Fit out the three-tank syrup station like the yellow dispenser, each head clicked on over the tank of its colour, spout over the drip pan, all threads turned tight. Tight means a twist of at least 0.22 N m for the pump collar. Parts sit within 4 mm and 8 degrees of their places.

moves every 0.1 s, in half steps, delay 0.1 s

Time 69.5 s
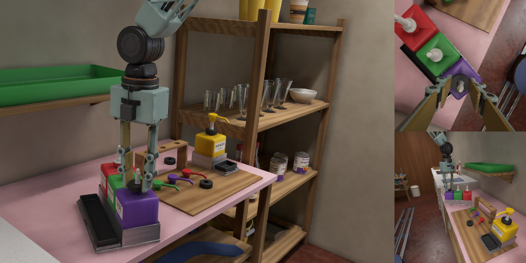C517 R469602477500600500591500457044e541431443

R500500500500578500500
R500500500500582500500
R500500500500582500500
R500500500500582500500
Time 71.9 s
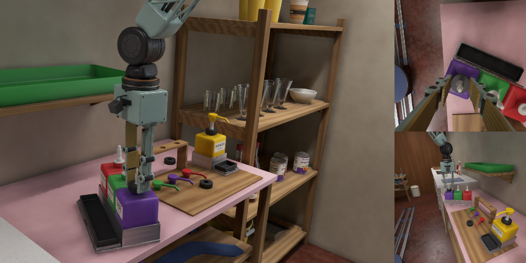C517 R469602477500600500448500585044e541431443

R500500500500580500500
R500500500498580499500
R500500500498582499500
R500500500500570500500
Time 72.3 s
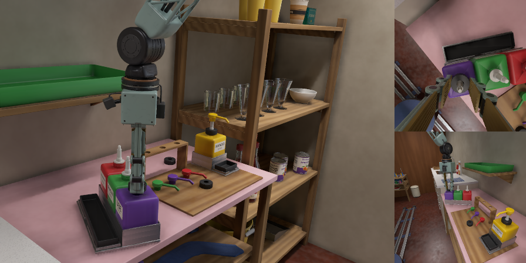C517 R469603477500600501506499600044e541431443

R500500500500538500500
hold
hold
R500500500499500502511
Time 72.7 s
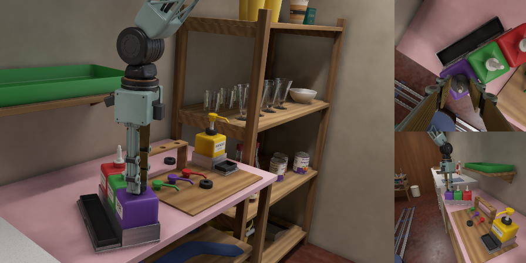C517 R469603477500600501523499597044e541431443

hold
hold
hold
R500500500498498499500
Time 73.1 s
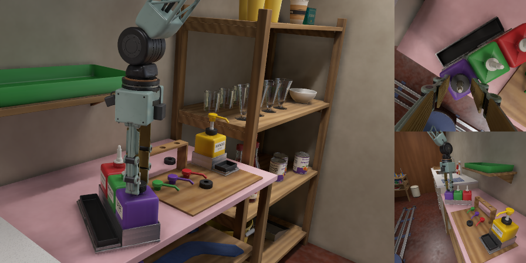C517 R469603477500600500523500597055e541431443

R500500500500472500500
R500502500500440500500
R501500498500422500500
R500500500500418500500
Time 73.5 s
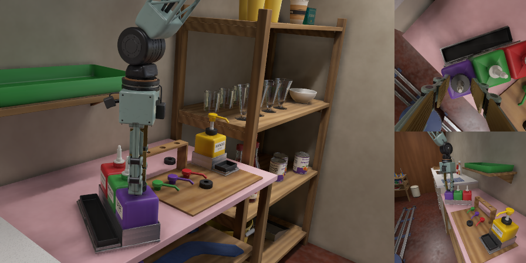C517 R469603477500600500494500600055e541431443

R500500500500418500500
R500500500500418500500
R500500500500418500500
R500500500500418500500
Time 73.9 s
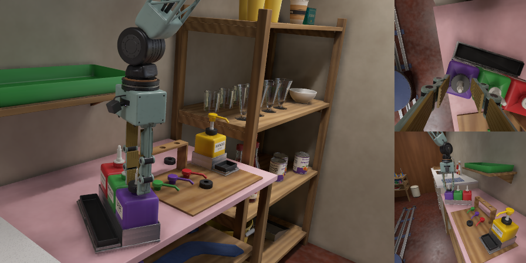C517 R469603477500600500437500578055e541431443

R500500500500418500500
R500500500500418500500
R500500500500420500500
R500500500500420500500
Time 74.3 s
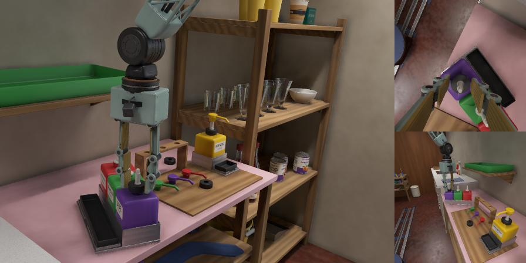C517 R469603477500600500402500520055e541431443

R500500500500418500500
R500500500500418500500
R500500500500418500500
R500500500500420500500
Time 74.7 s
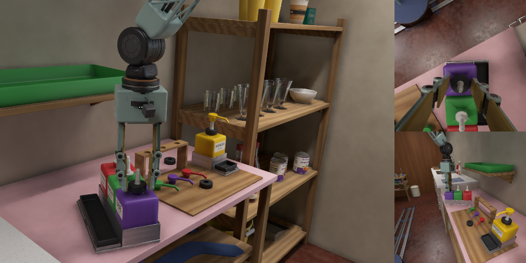C517 R469603477500600500409500459055e541431443

R500500500500420500500
R500500500500418500500
R500500500500418500500
R500500500500418500500
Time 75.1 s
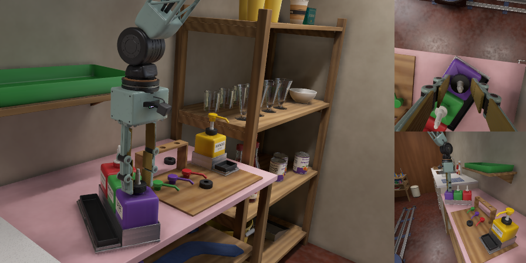C517 R469603477500600500449500414055e541431443

R500500500500420500500
R500500500500420500500
R500498500500420500500
R500500500500418500500
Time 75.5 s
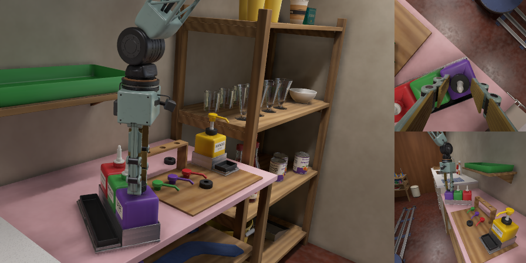C517 R469602477500600500507500400055e541431443

R500502500500418500500
R500500500500418500500
R500498500500418500500
R500500500500420500500
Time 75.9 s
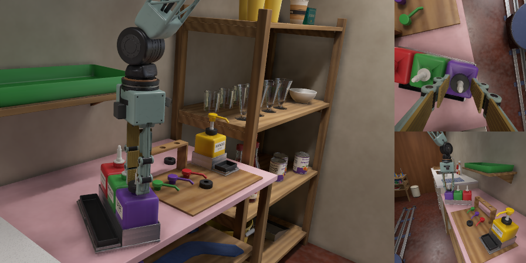C517 R469603477500600500564500423055e541431443

R500500500500420500500
R500500500500426500500
R500500500500456500500
R500500500500486500500
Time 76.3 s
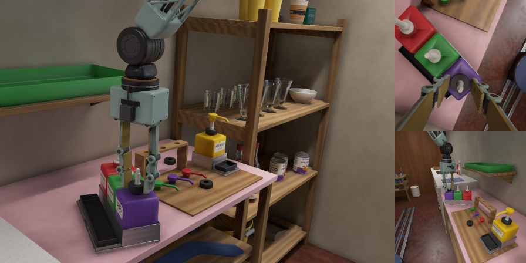C517 R469603477500600500592500461055e541431443

hold
hold
R500500500500500500460
R500500500500500500460
R500500500500500500460
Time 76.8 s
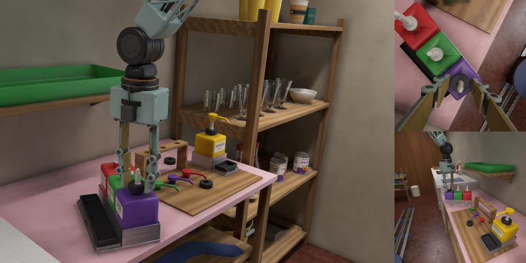C517 R469603477500600500593500463054e541431443

R500500500500500500460
R500500500500500500460
R500500500500500500490
R500500500500508500490
